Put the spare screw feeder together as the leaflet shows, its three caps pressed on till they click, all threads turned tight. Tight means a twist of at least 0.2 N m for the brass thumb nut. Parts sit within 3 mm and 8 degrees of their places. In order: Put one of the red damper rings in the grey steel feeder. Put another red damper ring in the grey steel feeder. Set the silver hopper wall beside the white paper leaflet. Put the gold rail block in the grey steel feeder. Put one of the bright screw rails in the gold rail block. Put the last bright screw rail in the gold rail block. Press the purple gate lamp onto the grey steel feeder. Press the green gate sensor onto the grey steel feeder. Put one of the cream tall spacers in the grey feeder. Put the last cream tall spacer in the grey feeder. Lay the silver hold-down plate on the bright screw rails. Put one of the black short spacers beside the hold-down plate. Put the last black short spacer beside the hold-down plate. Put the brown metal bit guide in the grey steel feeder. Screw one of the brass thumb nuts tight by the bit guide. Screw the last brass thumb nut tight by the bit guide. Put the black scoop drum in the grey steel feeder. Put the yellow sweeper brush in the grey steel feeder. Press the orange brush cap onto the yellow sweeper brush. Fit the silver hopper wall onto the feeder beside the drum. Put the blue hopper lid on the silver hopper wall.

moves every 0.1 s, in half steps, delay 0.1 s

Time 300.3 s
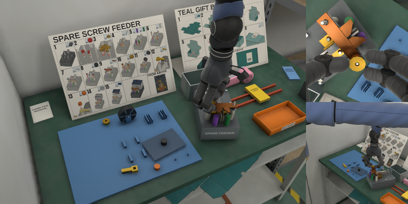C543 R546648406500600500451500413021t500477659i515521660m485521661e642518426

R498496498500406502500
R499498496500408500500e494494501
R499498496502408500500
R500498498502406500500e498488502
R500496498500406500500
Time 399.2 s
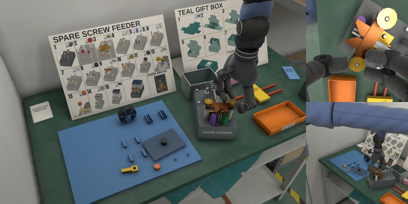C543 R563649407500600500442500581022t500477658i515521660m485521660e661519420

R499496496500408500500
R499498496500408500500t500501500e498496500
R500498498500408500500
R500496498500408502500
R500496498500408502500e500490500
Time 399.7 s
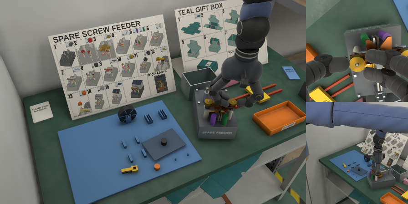C543 R563649407500600500400500506022t500477659i515521660m485521660e660518420

R500496498500408500500
R498496498500408500500
R499498496500410500500
R499498496500408500500e500492502
R499496496500408502500
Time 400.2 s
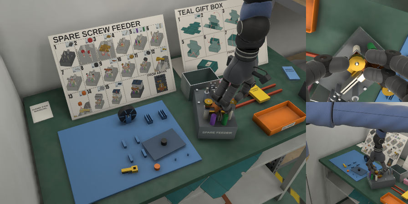C543 R563649407500600500433500426022t500477659i515521660m485521660e659516421

R497496496500408502500
R499498496500408500500
R499498496500434500500e496496501
R499498496500472500500t500502499
hold
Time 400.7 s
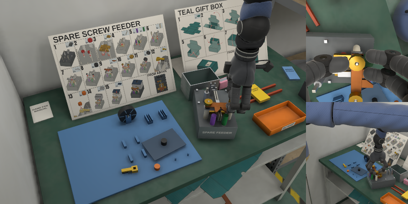C543 R563648407500600499501499400022t500477659i515521660m485521660e659515421

hold
R499496496t500501500i500499500m500499500
Rt500501500i500495500m500495500
Rt500499500
Rt500500499i500495500m500495500
Rt500501500i500495500m500495500
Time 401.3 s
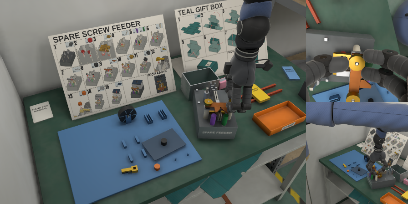C543 R563648407500600499501499400018t500476658i515516660m485516660e659515421

Rt500501500i500495500m500495500
Rt500504499i500498499m500498499
Rt500510495i500494496m500494496
Rt500515492i500490494m500490494
Rt500516492i500488493m500488493
Rt500516492i500486493m500486493
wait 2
R500498498502522500500m500486492
R500498498502556500500
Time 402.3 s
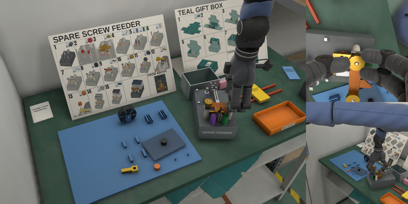C543 R563648407500600499499499400014t500478658i515515661m485515661e659515421

R500498498502578500500e504506497
R500500498502584500500
R500500498502584500500
R500498498500582500500e506506497
R500498498500560500500
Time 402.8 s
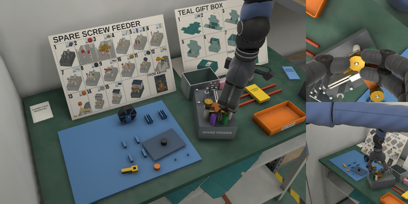C543 R563648407500600500432500427014t500478658i515515661m485515661e660517421

R500500498502528500500
hold
hold
R500500498500540500500
R500500498500578500500e504506497
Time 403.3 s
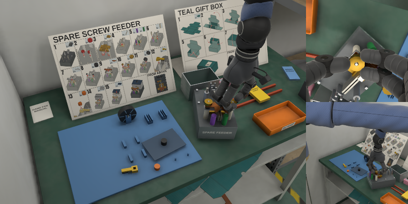C543 R563648407500600501416500445014t500478658i515513661m485516661e660517421

R500498500500590500500i500489493m500483491
R498498500500594500500
R498498500500586500500e502504498
R498496502500552500500
hold
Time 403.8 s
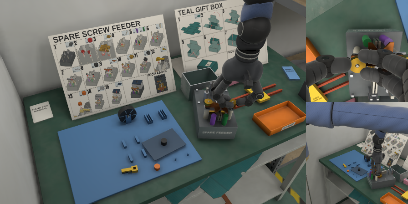C543 R563649406500600500402500521011t500480657i515510660m485517661e660518421

Rt500513494i500493494m500482490
hold
R498498502500510500500
R498498502500544500500
R500496500502578502500
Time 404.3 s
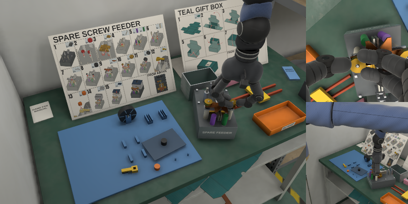C543 R563649406501600500405501531010t500480657i515509659m485517661e659519421

R500496500502568502500i500496496e514500496
R504498499500532500500
Rt500514493i500501501m500481489
Rt500516492i500499501m500478488
R502498500500500502500
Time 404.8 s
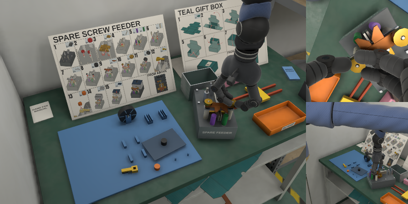C543 R563648406500600501423500564008t500481658i515505656m485517661e660519421

R502498500500520502500
R502500498500552500500
R502500498500570500500i500500502m500478486
R500500498502574500500e504506497
R502500498502556500500i500502504m500479487
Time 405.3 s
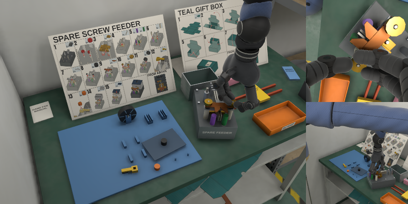C543 R563648406500600500454500589006t500482658i515503655m485518662e660520420

R502500500500526500500
Ri500505504
R504502499502502500500
Ri500507505m500477486
Rt500513492m500480489
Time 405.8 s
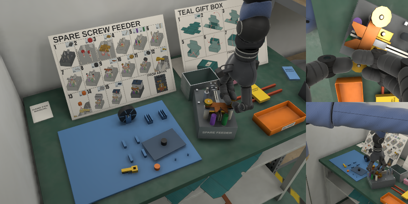C543 R563648406500600500470500595006t500482658i515502656m485519662e661520420

Rt500507497i500503503m500489495
Rt500499500i500501500m500499500
Rt500498500i500502500m500501500
Rt500497500i500504500m500502500
Rt500496500i500506501m500503500
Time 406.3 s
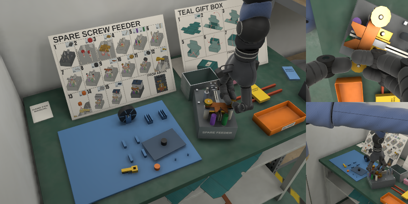C543 R562648406500600501471499596009t500480658i515501654m485521663e660520420

Rt500494501i500515503m500505499
Ri500519506m500503498
Rt500500501i500523507m500499498
R504498499t500502500i500522507m500497499
Ri500510503
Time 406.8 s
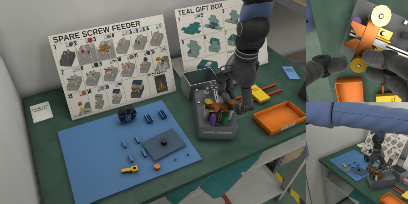C543 R563649407500600501471499596025t500476659i515524660m485523661e661520420

Ri500499501
Rt500501500i500494499
R499496496500476500500
R499496496500438500500e502496500
R500498498500414500500
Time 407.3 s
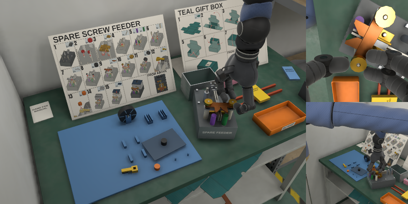C543 R563649406500600500450500587022t500478658i515522660m485521661e661520420

R500496498500408500500i500499500e502490502
R499496496500408500500
R499496496500410500500
R500498498500410500500
R500498498500408500500e502496500
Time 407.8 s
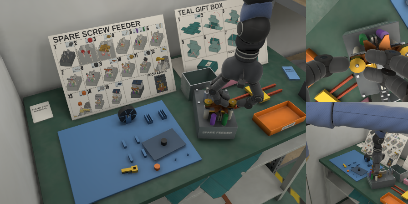C543 R563649407500600500401500516021t500477659i515521660m485521661e660519421

R500498498500408500500
R500496498500408500500e498494500
R499498496500410500500
R498498498500410502500e502492500
R498498498500408502500
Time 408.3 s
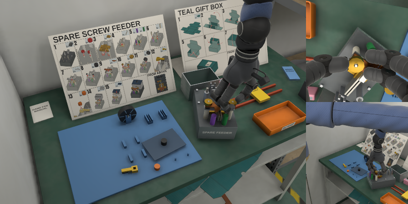C543 R563649407500600500425500434022t500477659i515521660m485521661e659517421

R497496496502408500500
R497496496502408500500t500502500e498492502
R497496496500408500500
R497496494500430500500
R499498494500468500500t500503499
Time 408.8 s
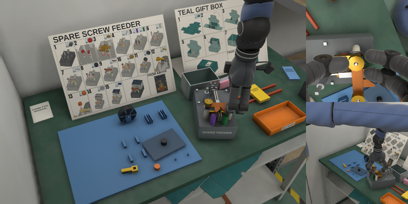C543 R563648407500600500498500400022t500476659i515521660m485521661e659515421

R499498494500492500500
hold
hold
Rt500501499i500495500m500494499
hold
Ri500495500
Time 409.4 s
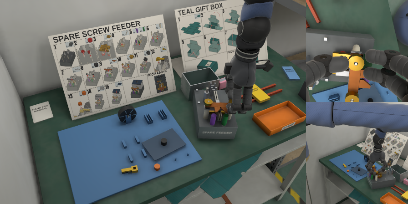C543 R563649407499600500502500400020t500476659i515519660m485518660e659515421

Ri500495500m500495500
R499498496i500495500
Ri500495500m500496500
Ri500500499m500500499
Rt500508497i500496498m500496498
Rt500514494i500492495m500492496
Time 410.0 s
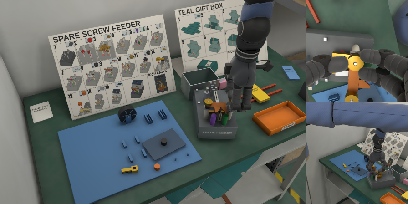C543 R563649407499600500501500400014t500477659i515514660m485513660e659515421

Rt500517491i500488493m500489494
Rm500488494
Rt500517491i500486492m500487493
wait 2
R499498496502520500500
R500498498502554498500
R500498500500576498500e502502500
R498498500500584500500
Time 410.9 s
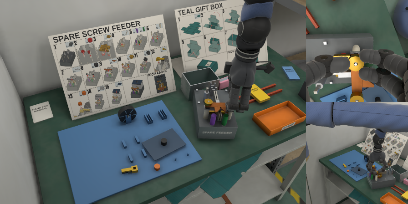C543 R563648407500600500475500403013t500478658i515512660m485515660e659516421

R498498498502586500500t500515492i500489492m500483491
R496498499502586500500
R496498499500566500500e504500499
R496498501500534500500t500514494i500494497m500481490
Ri500497500m500481489
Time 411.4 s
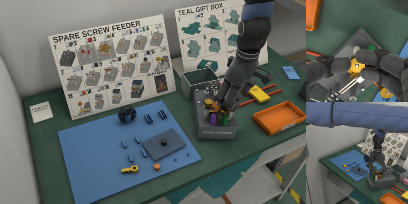C543 R564648407500600501420500440008t500480657i515506655m485516661e659517421

hold
R496498501
R496498501500524500500
R496498499500560500500t500513493i500499501m500481488
R498498498500586502500
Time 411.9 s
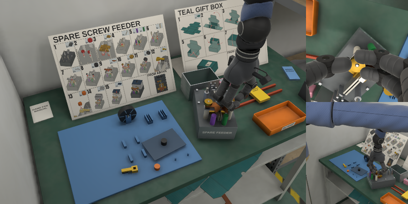C543 R564648407501600501412501452008t500480658i515505656m485516662e659517421

R496500499500596502500e509508495
R496500501500598500500i500503502
R498500500500572500500i500506504m500477486
R498498500500534502500i500509505
hold
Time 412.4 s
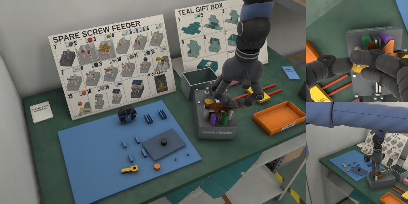C543 R564648407500600500403500523004t500482657i515499654m485517661e660519420

Ri500510506m500479487
R496498501500504500500
R498498500500528500500e502496500
R498498498500566500500i500511507m500478486
R498498498502580500500
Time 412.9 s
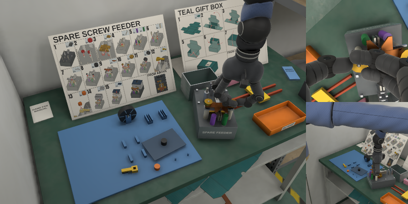C543 R564648406500600500407500538003t500483656i515499654m485518661e660519420

R498498498502552500500t500511495i500513508m500478486
hold
hold
R498500500500510502500i500514509m500477485
R498500500500538500500t500511494m500473482
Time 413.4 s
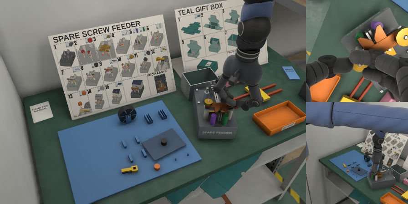C543 R564648406500600500423500564003t500483657i515498654m485520662e661519420

R500498498502566500500t500514493i500511509m500469479e504504497
R498498498502578500500t500514494i500511510m500472482
R498498500502576500500i500512511
R498498500502548500500i500513511e502500500
R498500500502520500500t500515492m500471480
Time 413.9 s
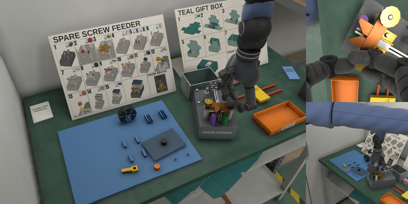C543 R564648406500600500469500595000t500485657i515496654m485518662e661520420

Ri500514511
hold
Rt500511494i500510508m500480490
Rt500504498i500503503m500491496
Rt500499500i500501500m500501500
Rt500498500i500503500m500502500
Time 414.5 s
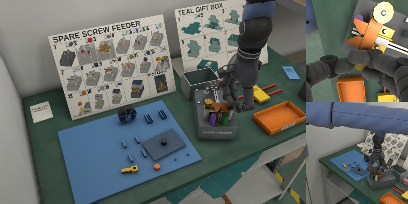C543 R564648406499600500472500596000t500485657i515496654m485519663e662520420

Rt500497500i500505500m500503500
Rt500496501i500507501m500504500
Rt500493502i500519504m500506498
Rt500495502i500522506m500504498
Ri500523508m500499498
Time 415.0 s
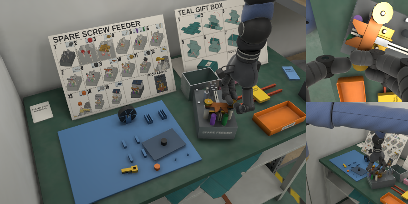C543 R563648406500600501473499596015t500478658i515506653m485526661e661520420

Ri500525508m500496499
Ri500523508m500496499
R500494500t500500501i500521508m500497500
R500486500i500518508
R500476498i500501502m500499500
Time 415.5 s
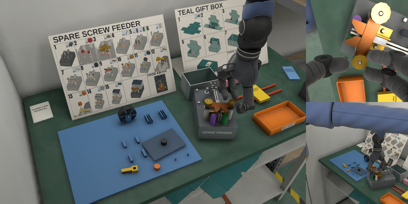C543 R563647406500600501473499596028t500477659i515534662m485521660e662519420

R501466496i500489498
R501460496i500487498
R499460496i500492498
R497474496i500496499
hold
